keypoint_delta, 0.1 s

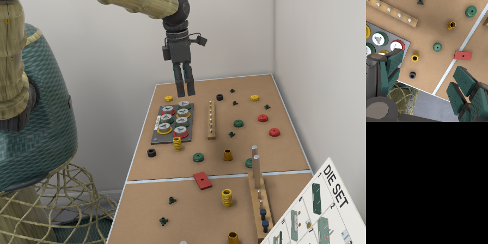R -50 426 978, 0 100 1, 9 1 -100, 83. Base. Camera 676, -6 49 87, 99 13 0

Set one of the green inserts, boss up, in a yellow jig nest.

R491526455506501489491500509 B500500500
